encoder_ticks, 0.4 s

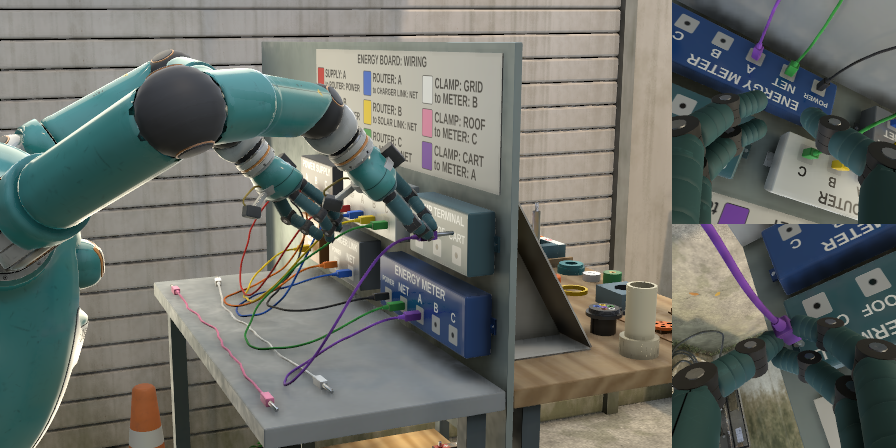R joints 143 86 -110 112 79 -56 -8, 602 -269 245, 69 3 -73, 25 93 27, 0, tips 0 -9 145, 12 12 147, -12 -2 142. L joints 137 35 -90 103 74 -81 35, 525 -62 210, 67 0 -74, -30 92 -26, 24, tips 0 21 145, 12 -20 147, -12 -20 147. Torso joints 425. Base. Camera 27 -1455 510, 34 92 -19, 94 -35 -1
3673,3028,794,3327,2946,1410,1957,0,0,-9,145,12,12,147,-12,-2,142,3612,2443,1026,3225,2894,1121,2442,24,0,21,145,12,-20,147,-12,-20,147,425,0,0,2048

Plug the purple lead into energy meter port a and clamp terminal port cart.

3661,3012,793,3336,2922,1413,1995,0,0,4,139,12,-9,136,-12,-5,141,3611,2443,1026,3226,2893,1121,2441,23,0,21,145,12,-20,147,-12,-20,146,425,0,0,2048
